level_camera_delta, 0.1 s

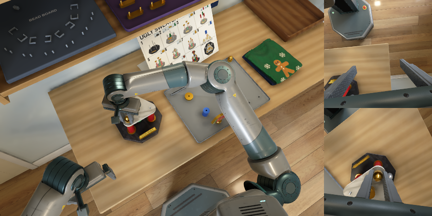R -151 894 366, 0 100 0, -98 0 21, 27. L -233 813 87, 0 100 0, -84 0 -55, 128. Base. Camera 1054, -1 91 42, 100 1 0

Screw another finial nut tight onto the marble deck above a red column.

R500500500500570500473 L500500500 B500500500
